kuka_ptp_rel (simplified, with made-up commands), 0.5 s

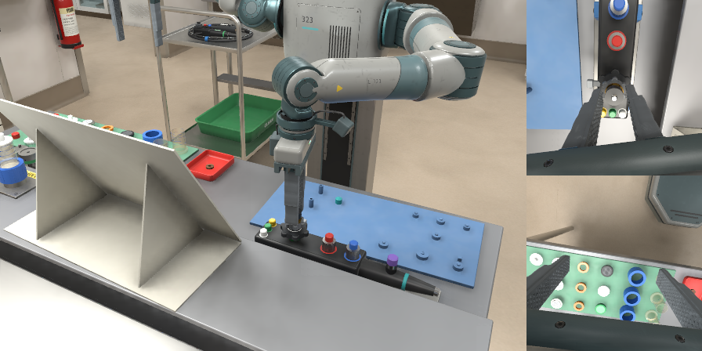R joints 23 114 -3 123 -60 95 -151, 344 -496 1131, 0 0 -100, 0 100 0, 128. L joints 94 24 -87 68 92 -95 -35, 739 169 977, 0 0 -100, 98 18 0, 35. Torso joints 660. Base. Camera 1447 462 1520, -76 -39 -52, -45 89 -1

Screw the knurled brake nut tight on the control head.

R: PTP_REL {A1 0.14, A2 -0.19, A3 -0.32, A4 0.21, A5 -0.25, A6 -0.13, A7 0.11}
L: PTP_REL {A1 0.12, A2 -0.10, A3 -0.60, A4 -0.06, A5 0.12, A6 0.35, A7 59.57}
SET_torso({t1 2.3})
